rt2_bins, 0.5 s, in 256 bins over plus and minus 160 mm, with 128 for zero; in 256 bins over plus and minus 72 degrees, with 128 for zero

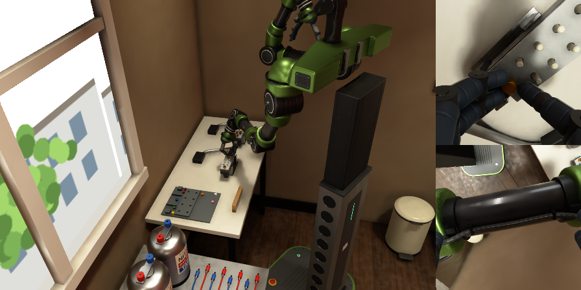R 276 -198 1626, 0 0 -100, 100 0 0, 126, tips 0 -75 146, 12 74 147, -12 74 147. L 580 24 956, -1 -4 -100, 33 94 -4, 10, tips 0 18 145, 12 -9 146, -12 -10 146. Base. Camera -663 1274 2261, 60 -56 -58, -71 -70 -5

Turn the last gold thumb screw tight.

0 128 128 128 128 128 128 0 128 128 128 128 128 128 128 128 128 128 128 126 128 127 192 255 128 124 127 128 130 127 128 132 127 128 128 128
